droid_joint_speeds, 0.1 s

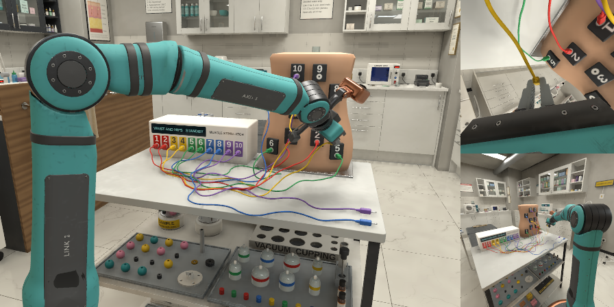R joints 65 1 102 37 29 -17, 448 -672 166, 58 -56 -58, 81 43 39, 12. Camera -531 -265 411, 96 -10 -27, -10 -100 0

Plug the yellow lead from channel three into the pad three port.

[0.07, 0.12, -0.20, 0.65, 0.66, -0.71, 1.00]
